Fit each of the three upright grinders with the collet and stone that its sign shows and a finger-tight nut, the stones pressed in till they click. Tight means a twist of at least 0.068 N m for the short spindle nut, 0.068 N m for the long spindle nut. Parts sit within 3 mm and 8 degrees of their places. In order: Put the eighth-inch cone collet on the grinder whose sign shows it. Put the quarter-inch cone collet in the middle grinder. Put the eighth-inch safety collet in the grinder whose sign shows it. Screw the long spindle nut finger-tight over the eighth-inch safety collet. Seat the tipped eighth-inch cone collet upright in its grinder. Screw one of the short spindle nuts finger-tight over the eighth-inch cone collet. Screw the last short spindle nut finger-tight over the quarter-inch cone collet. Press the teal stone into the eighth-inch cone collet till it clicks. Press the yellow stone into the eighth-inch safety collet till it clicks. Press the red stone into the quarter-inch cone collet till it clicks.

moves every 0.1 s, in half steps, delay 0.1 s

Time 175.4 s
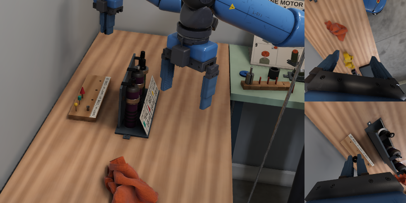C530 R470666649499600501593501463015e542625616 L521627474500600500575500434094e595590497

R567514422498396499500
R567516422502396501500
R567516422503398503500
R567516424503400505500
R564516427503406505500
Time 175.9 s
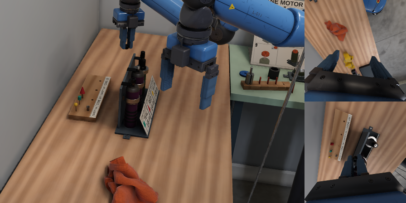C530 R489670628496600501582502557015e563639603 L521627474500600500575500434094e595590497

R554512439504420501500
R542510452504436501500
R526508468502456501500
R516504482501474498500
R507502492501488498500
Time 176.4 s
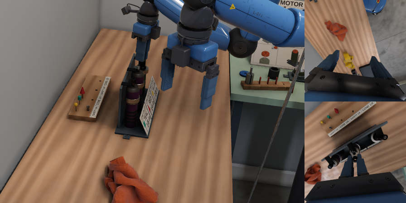C530 R499673616494600502542501591015e575643597 L521627474500600500575500434094e595590497

R502500499500496500500
hold
hold
R500500500
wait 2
R495504503499500498500
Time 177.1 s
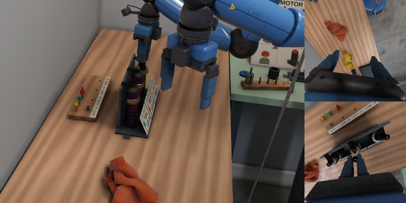C530 R500673616494600502540501592015e575643597 L521627474500600500575500434094e595590497

R490510505497500495500
R488514507498500493500
R488516505498500493500
R491514503499500496500
R498514501
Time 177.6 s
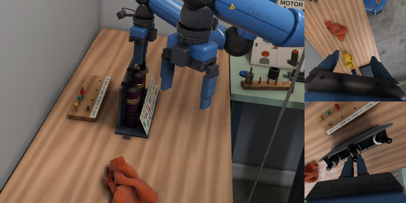C530 R497676617499600500540500592015e571642598 L521627474500600500575500434094e595590497

R502512501
R502510499
hold
hold
hold
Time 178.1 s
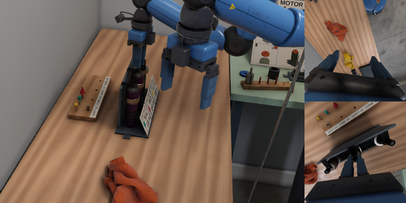C530 R496679617499600500540500592015e571642598 L521627474500600500575500434094e595590497

R500502500500544500500
R500502500500588500500
R501502498500604500500
R501502498500608500500
R501502498498610499500
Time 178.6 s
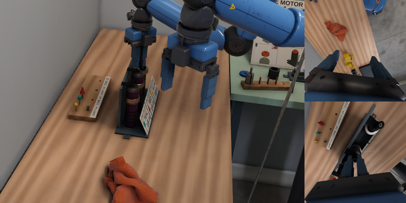C530 R497679617500600500591500541015e571642598 L521627474500600500575500434094e595590497

R501502498498610499500
R501502498500610500500
R501502498500610500500
R501502498500610500500
R499502498500610500500
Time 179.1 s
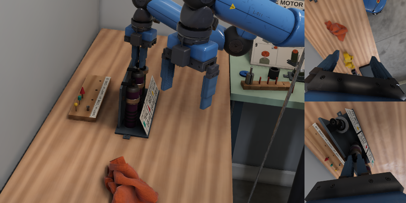C530 R497679617500600500581500442015e571642598 L521627474500600500575500434094e595590497

R499502498499610502500
R499502498499610502500
R498502499500610500500
R498502499498610499500
R498502499499610502500
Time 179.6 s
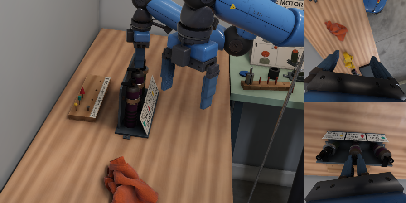C530 R497679617500600500490500400015e571642598 L522627474500600500575500434094e595590497

R498502499499610502500
R498502499499610502500
R500502500500610500500
R500500500500610500500
R500500500500610500500
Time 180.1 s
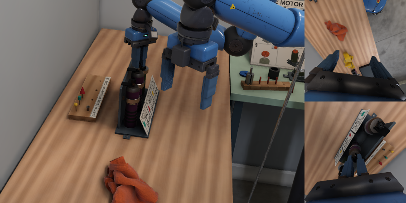C530 R497679617500600500409500459015e571642598 L521627474500600500575500434094e595590497

R500500500499610502500
R500500500499610502500
R500500500500608500500
R500500500500608500500
R502500501500608500500
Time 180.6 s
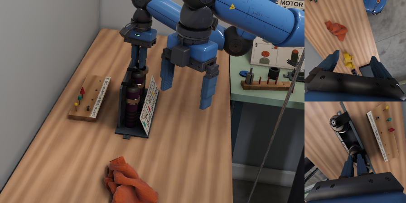C530 R497679617500600500419500558015e571642598 L521627474500600500575500434094e595590497

R502500501500610500500
R502500501500610500500
R502500499500604500510
R502500499500576500508
R502500499500538500500
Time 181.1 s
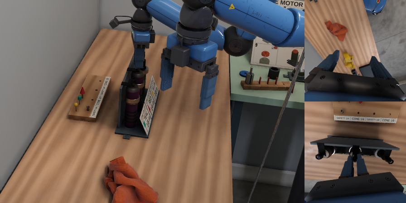C530 R496679617500600500499500600015e571642598 L521627474500600500575500434094e595590497

R502500499500476500500
R501500498500422500500
R500498500500398500500
R499498502500392500500
R499500502500392500500
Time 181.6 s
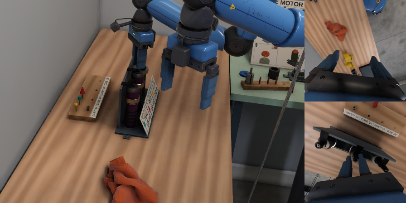C530 R497679617500600500438500579023e571642598 L521627474500600500575500434094e595590497

R500500500500392500500
R500500500500390500500
R500500500500390500500
R502498501500390500500
R502498501500390500500
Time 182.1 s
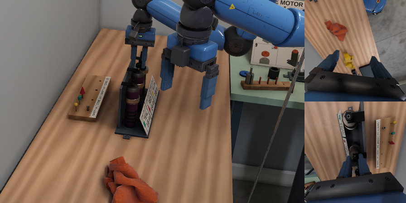C530 R497679617500600500401500486023e571642598 L521627474500600500575500434094e595590497

R500500500500392500500
R500500500500392500500
R500500500500390500500
R500500500500390500500
R500498500500390500500
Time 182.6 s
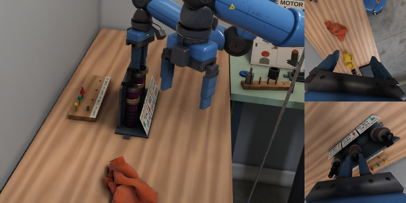C530 R497679617500600500462500407023e571642598 L521627474500600500575500434094e595590497

R500498500500392500500
R500500500500392500500
R502500501500390500500
R502500501502390501500
R500500500502392501500
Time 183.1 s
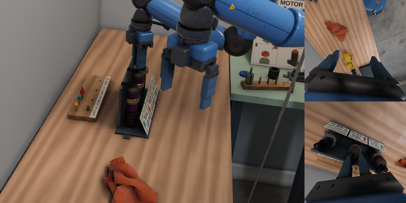C530 R497679617500600500561500421023e572642598 L521627474500600500575500434094e595590497

R501498498500392500500
R500498500500390500500
R500500500500390500500
R500500500500392500500
R500500500500392500500
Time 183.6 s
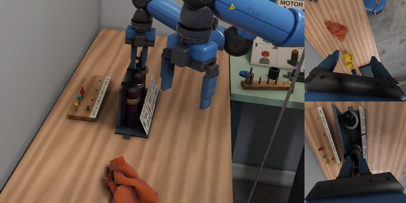C530 R497679617500600500599500513023e571642598 L521627474500600500575500434094e595590497

R502498501500390500500
R502498501500390500500
R500500500500396500486
R500500500500424500500
R500500500500456500500
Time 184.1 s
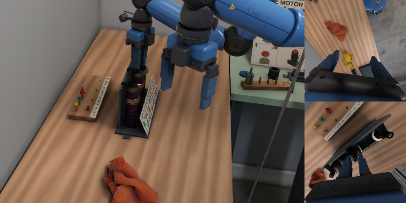C530 R497679617500600500548500588019e571642598 L521627474500600500575500434094e595590497

R500500500500480500500
hold
hold
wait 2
R500500500500544500500
R500500500500588500500
